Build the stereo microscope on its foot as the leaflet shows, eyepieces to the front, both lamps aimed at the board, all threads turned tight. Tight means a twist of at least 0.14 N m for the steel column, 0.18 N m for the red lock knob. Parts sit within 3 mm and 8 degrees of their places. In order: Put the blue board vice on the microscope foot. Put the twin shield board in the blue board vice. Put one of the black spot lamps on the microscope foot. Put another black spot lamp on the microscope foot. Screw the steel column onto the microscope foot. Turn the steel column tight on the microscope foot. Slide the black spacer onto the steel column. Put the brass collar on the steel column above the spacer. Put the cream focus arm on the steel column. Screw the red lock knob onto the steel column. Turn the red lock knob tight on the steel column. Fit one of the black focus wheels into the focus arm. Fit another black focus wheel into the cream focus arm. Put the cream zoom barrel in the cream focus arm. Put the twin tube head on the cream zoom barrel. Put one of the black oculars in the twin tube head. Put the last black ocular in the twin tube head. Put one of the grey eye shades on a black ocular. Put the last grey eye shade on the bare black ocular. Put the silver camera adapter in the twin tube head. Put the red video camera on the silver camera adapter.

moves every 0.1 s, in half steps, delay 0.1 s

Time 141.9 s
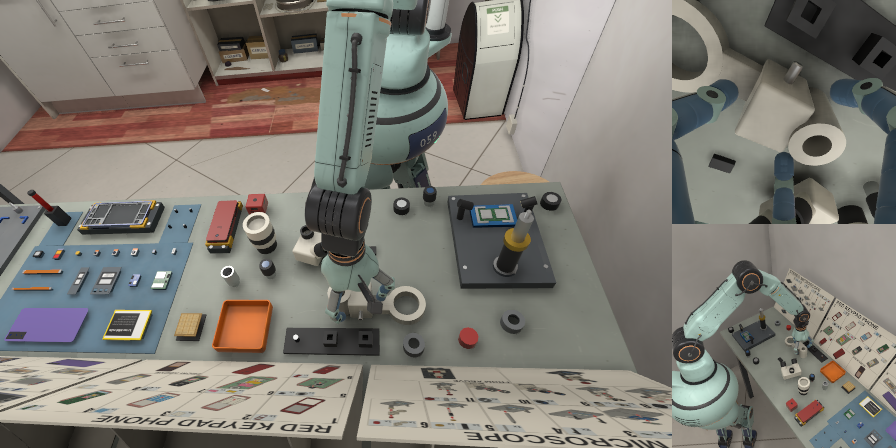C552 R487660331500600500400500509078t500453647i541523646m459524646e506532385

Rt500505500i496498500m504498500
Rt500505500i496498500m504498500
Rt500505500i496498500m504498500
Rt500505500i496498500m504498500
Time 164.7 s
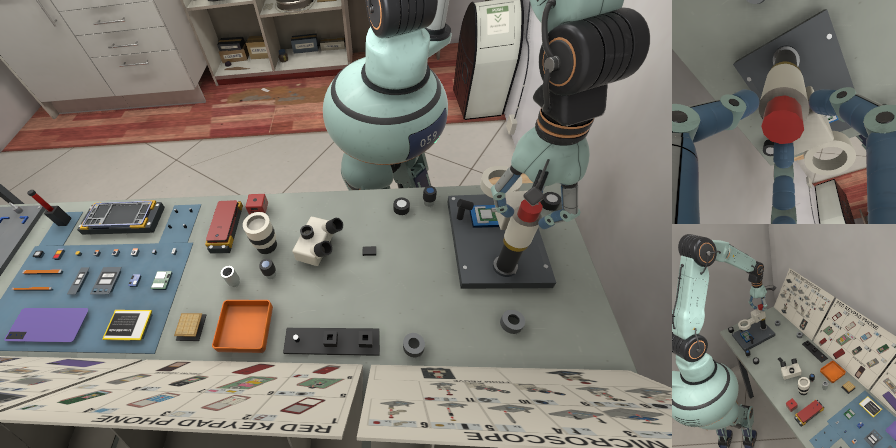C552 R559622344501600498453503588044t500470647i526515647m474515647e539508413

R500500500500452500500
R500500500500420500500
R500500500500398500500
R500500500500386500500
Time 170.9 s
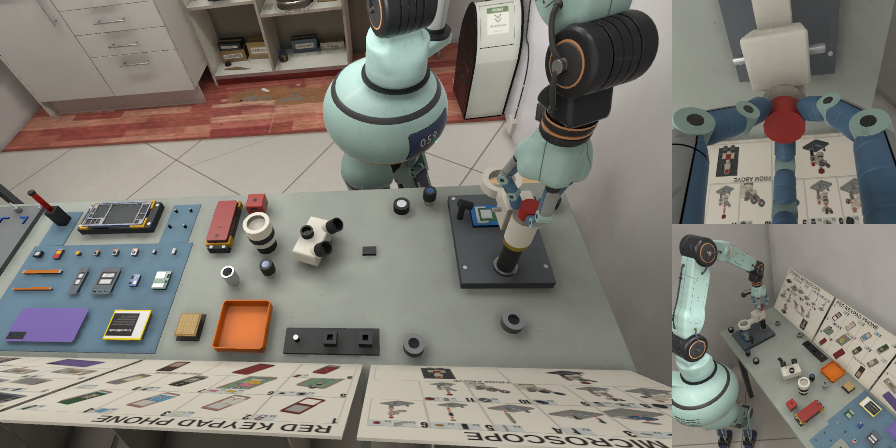C552 R560622344500600500570500429023t500481646i517510646m483511646e540508412

R498498500500618500500
R498498500500618500500
R498498500500616500500
R498498500500614500500
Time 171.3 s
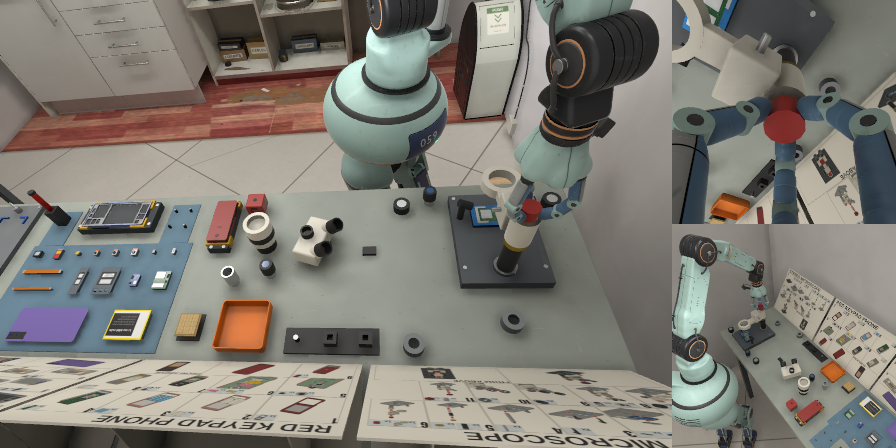C552 R560622344500600500488500401023t500481646i517510646m483511646e540508412

R498498500498618500500i460478465m538475465
R496498500498618500500
R496498500500616500500
R498498500500618500500
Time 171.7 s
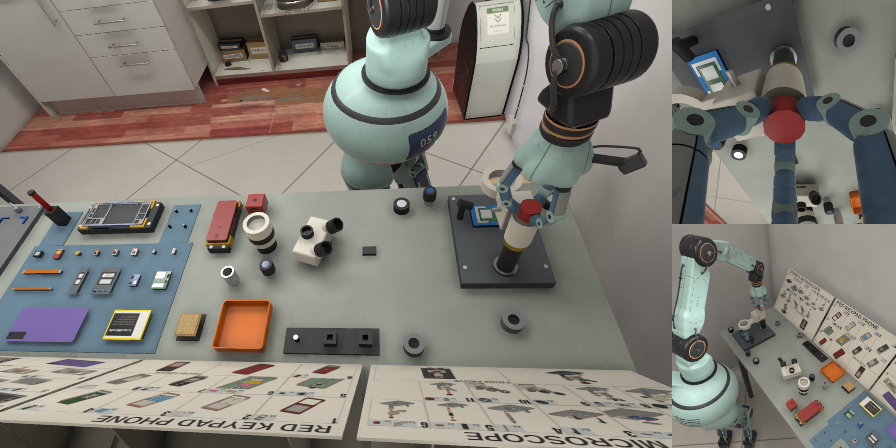C552 R560622344500600500416500445023t500481646i517510646m483511646e540508412

R498498502500616500500
R498498502500616500500
R498498502500616500500
R498498502500614500500
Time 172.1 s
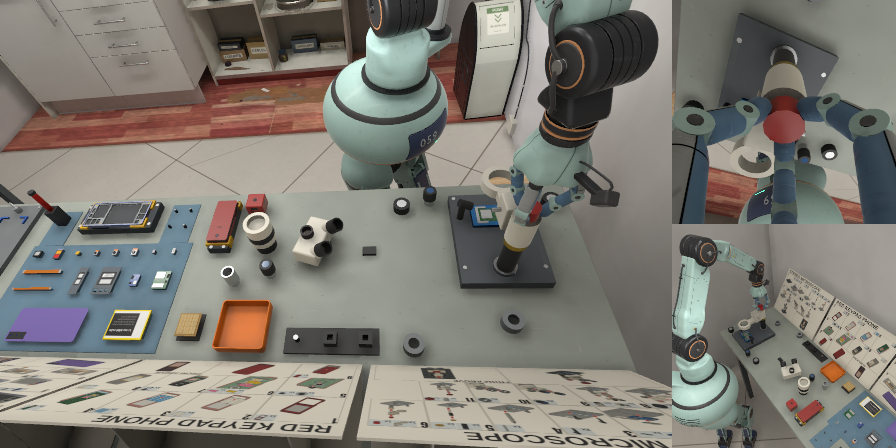C552 R560622344500600500405500530023t500481646i517510646m482511646e540508412

R498498502500596500500
R498498502500572500500
R498498502500540500500
hold
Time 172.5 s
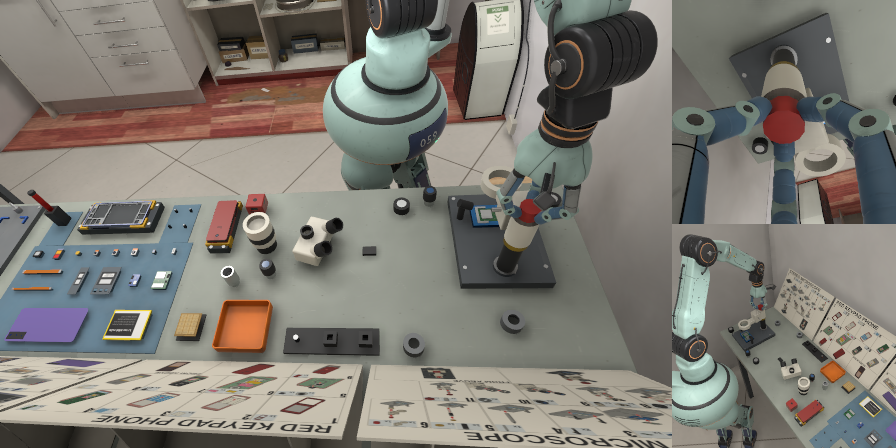C552 R560622344500600500449500586023t500481646i516510646m482511646e540508412

R500498502500502500500
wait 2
Rt500526485i469482476m532480476
Rt500509496i488493494m512492494
Rt500499500i501500500m499500500
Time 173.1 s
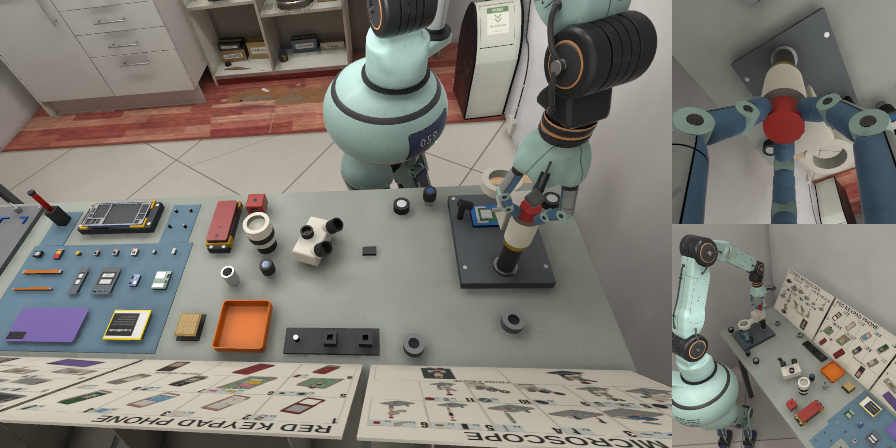C552 R559622344500600500454500589024t500480646i517510646m482510646e540508412

Rt500497500i502502500m498502500
Rt500496500i504503500m496503500
Rt500492500i508505500m493505500
Rm494503500
Rt500496500i505502500m497502500
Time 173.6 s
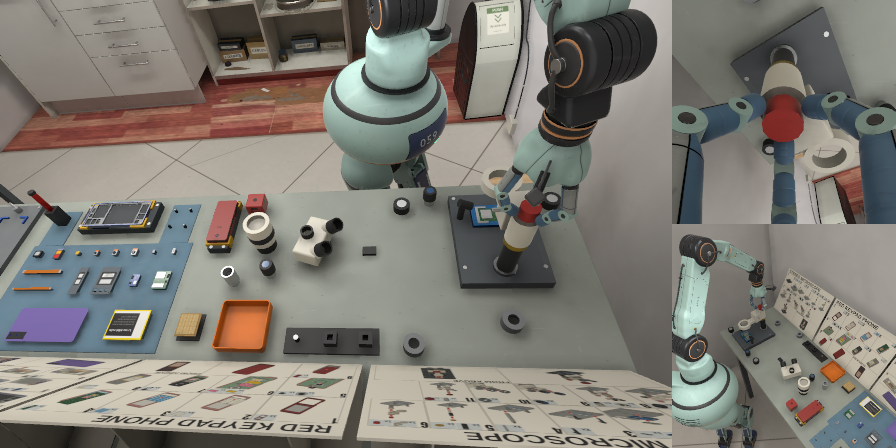C552 R560622344500600500454500589036t500474647i521513647m477513647e540508412

hold
hold
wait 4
R500500500500496500500
R500500500500470500500
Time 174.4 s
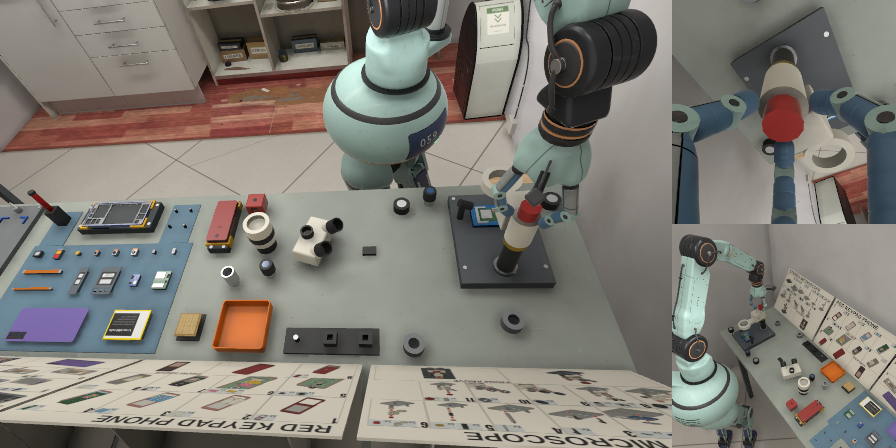C552 R560622344500600500454500589044t500470647i526515647m474515647e540508412

R500500500500438500500
R500500500500414500500
R500500500500400500500
R500500500500394500500
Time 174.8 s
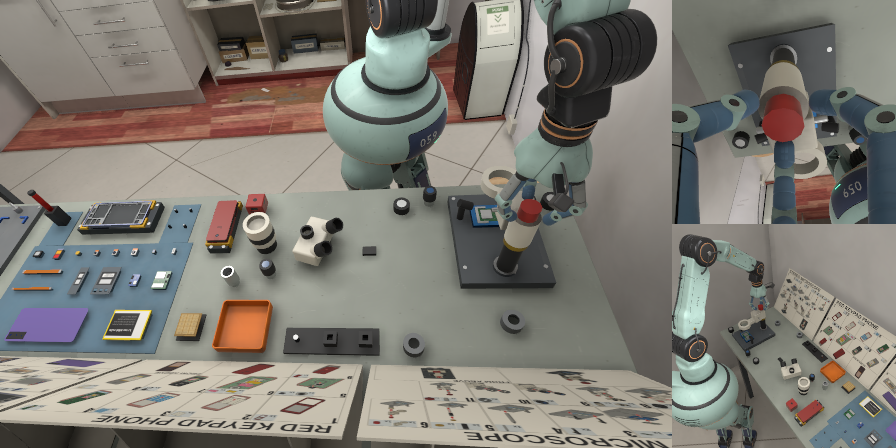C552 R560622344500600500422500562044t500470647i526515647m474515647e540508412

R500500500500392500500
R500500500500392500500
R498500500500392500500
R498500500500394500500
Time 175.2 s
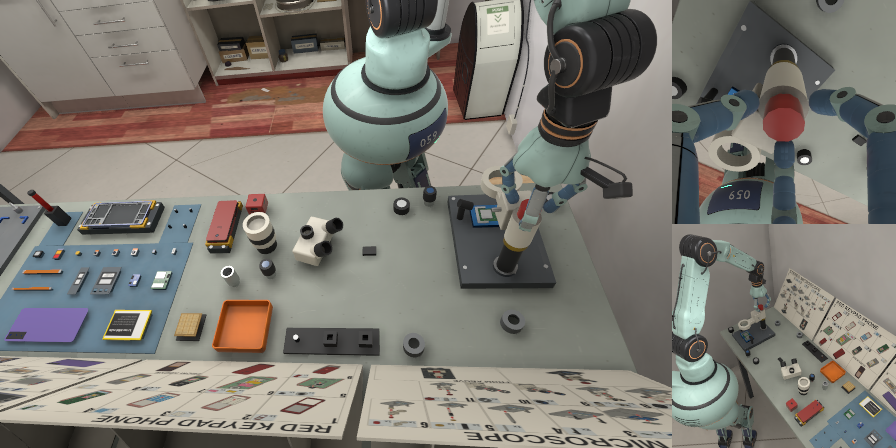C552 R560622344500600500401500485044t500470647i526515647m474515647e540508412

R500500500500392500500
R500500500500390502500
R500500500500390502500
R500500500500390500500
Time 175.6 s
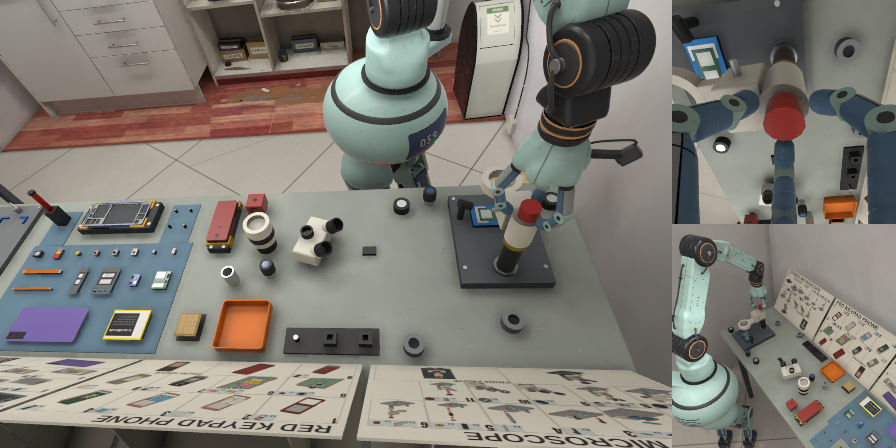C552 R559622344500600500443500418044t500470647i526515647m474515647e540508412

R500500500502394500500
R500500500502392500500
R502500500500390500500
R500500500500392500500
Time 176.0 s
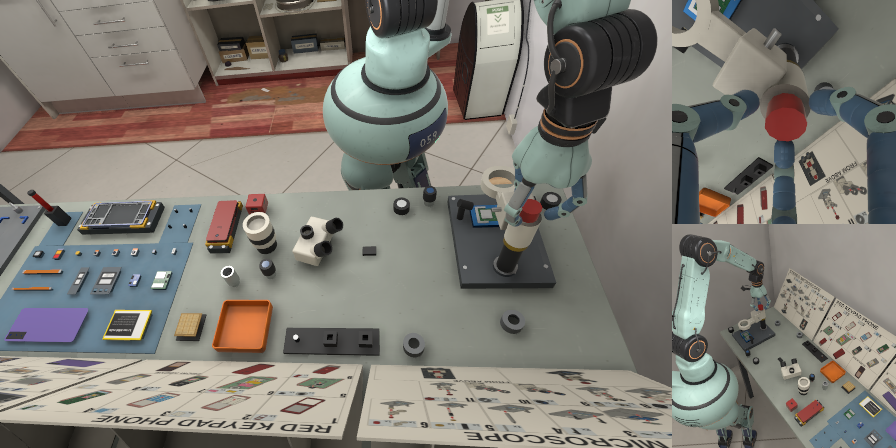C552 R559622344500600500522500403044t500470647i526515647m474515647e540508412

R500500500500392500500
R500500498500392500500
R500500500500394500500
R500500500500392500500
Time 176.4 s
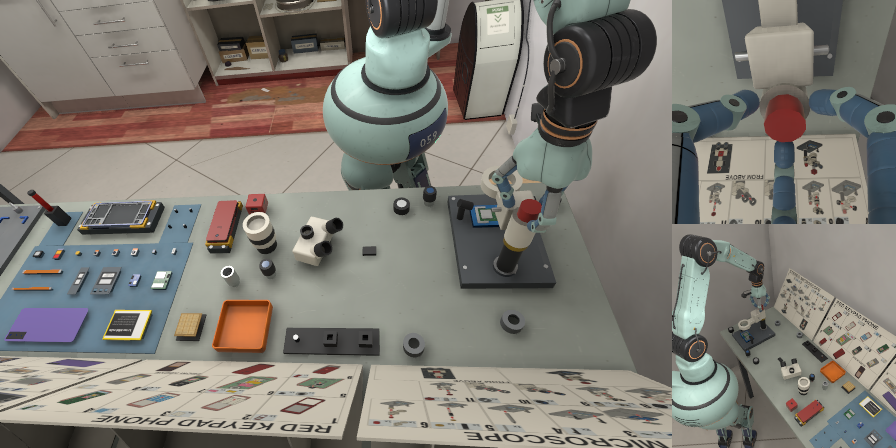C552 R559622344500600500587500451044t500470647i526515647m474515647e540508412

R500500500500392500500
R500500500500392502500
R500500500500392502500
R500500500500390500500
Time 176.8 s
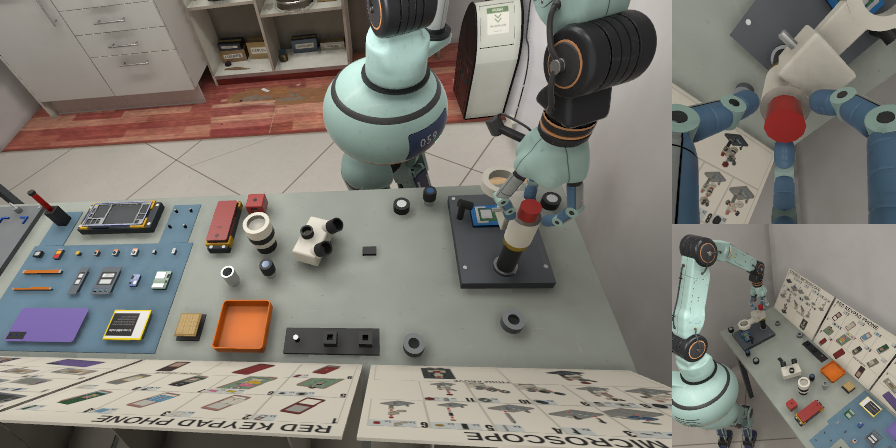C552 R559622344500600500596500529044t500470647i526515647m474515647e540508412

R500500500500390500500
R500500500500390500500
R500500500500396500500
R500500500500412500500
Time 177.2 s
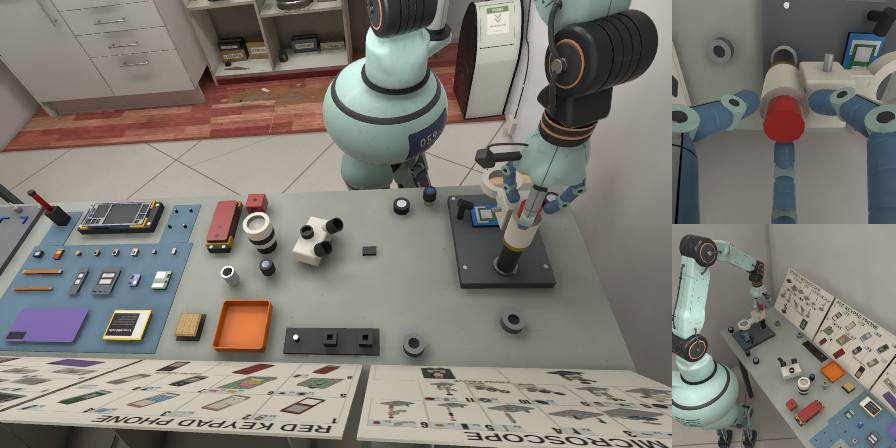C552 R559622344500600500542500591044t500470647i526515647m474515647e540508412

R500500500500432500500
R500500500500462500500
hold
hold
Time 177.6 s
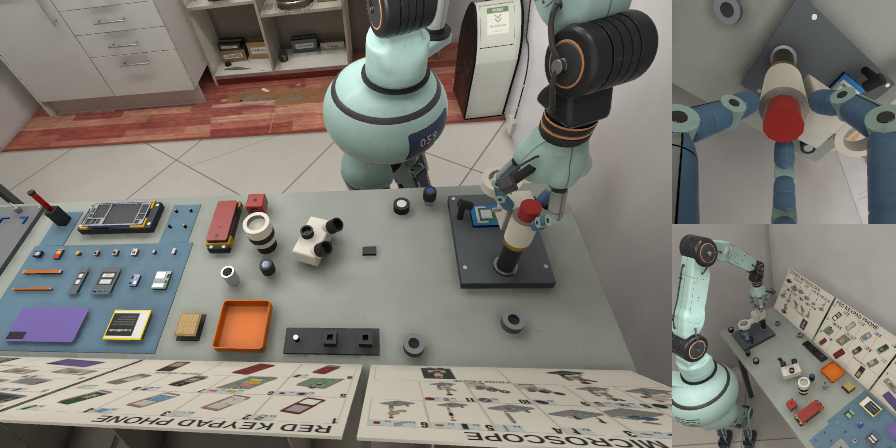C552 R559622344500600500492500600044t500470647i526515647m474515647e540508412

hold
Rt500505500i496498500m504497500
hold
Rt500505500i496498500m504497500
Rt500505500i496497500m505497500
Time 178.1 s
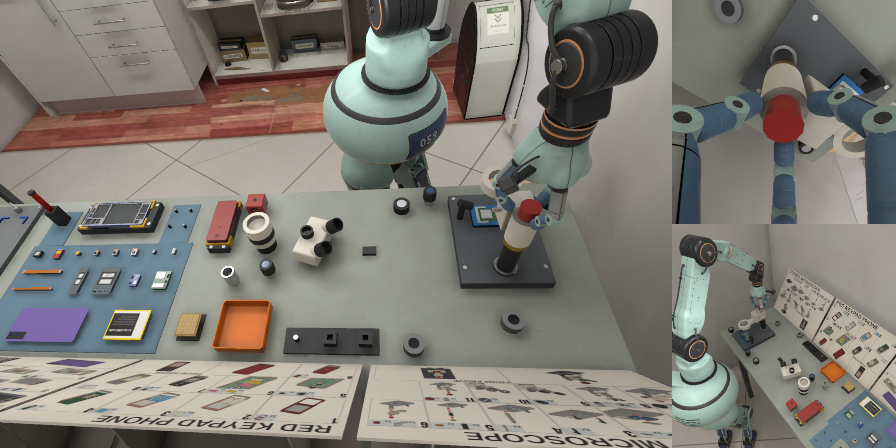C552 R559622344500600500492500600038t500474647i524514647m477513647e540508412

Rt500505500i496497500
Rt500505500i496497500m505498500
Rt500500499i495498500m501500500
Rt500499500i498499500
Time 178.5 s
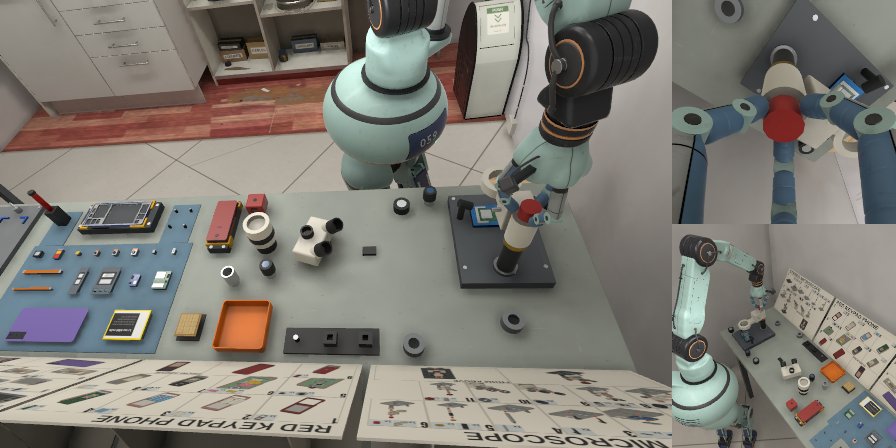C552 R560622344500600500492500600029t500478647i520511647m480512647e540508412

Rt500515494i484491492m518490491
Rt500527486i471483479m532481478
Rt500527486i471483479m532482478
Rm531482478
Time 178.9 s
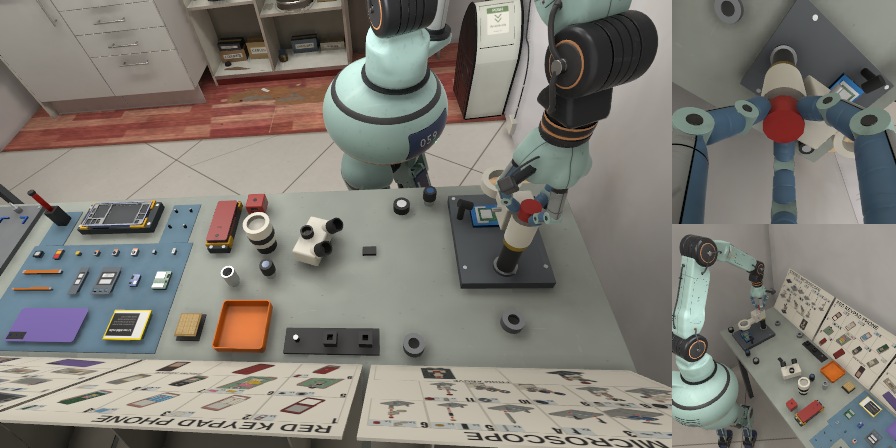C552 R559622344500600500492500600024t500480646i517510646m482511646e540508412

Rt500525486
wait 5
R500498502500516500500
R500498502500546500500
R500500500500574500500
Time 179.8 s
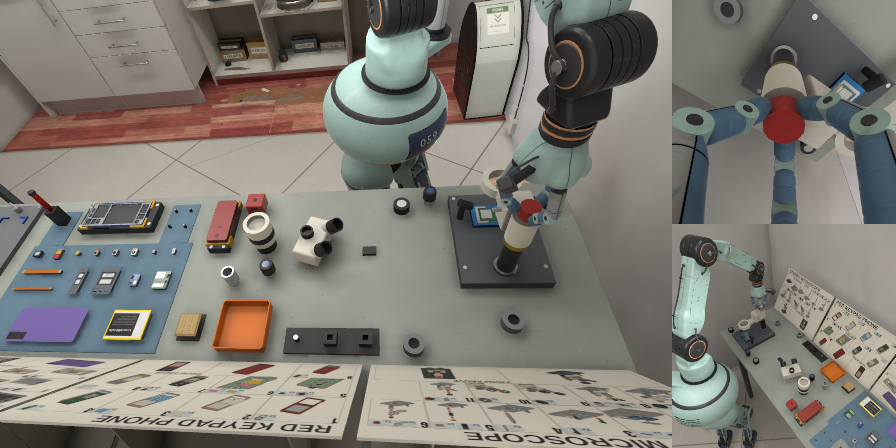C552 R560622344500600500497500600024t500480646i518509646m482511646e540508412

R498500500500594500500m529480478
R498498502500606500500t500526485i469483477m531479476
R500498500500608500500t500529483i465482473m534477472
R500500500500608500500t500532480i463480469m537476468
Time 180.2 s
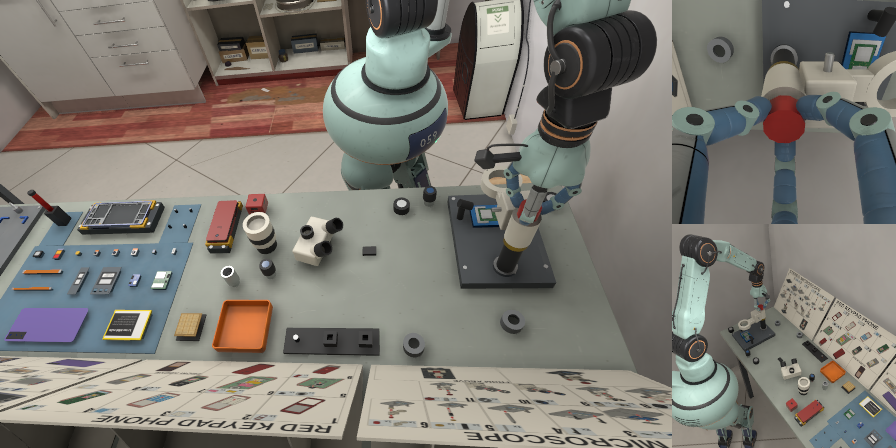C552 R559622344500600500560500580024t500480646i518509646m482511646e540508412

R500500500500608500500t500533478i461479466m538475465
R500498500500608500500
R500498500500608500500
R500498500500608500500
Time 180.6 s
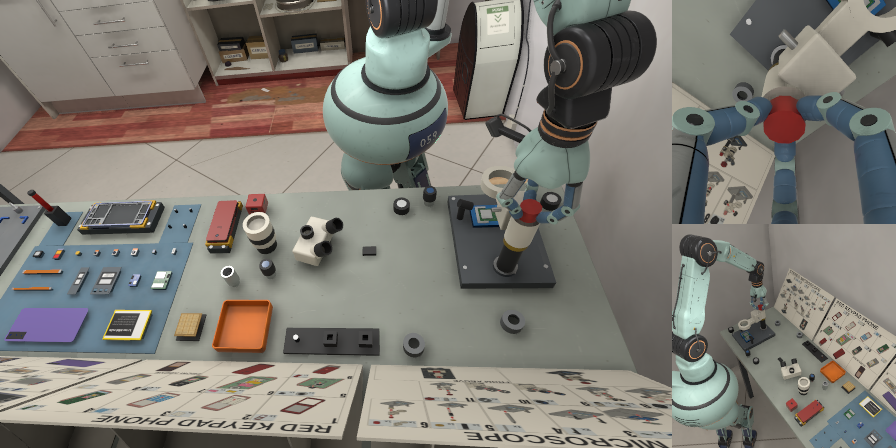C552 R559622344500600500599500510023t500481646i517510646m483511646e540508412

R500498500500606500500
R500498500500608500500
R498498500500608500500
R498498500500608500500
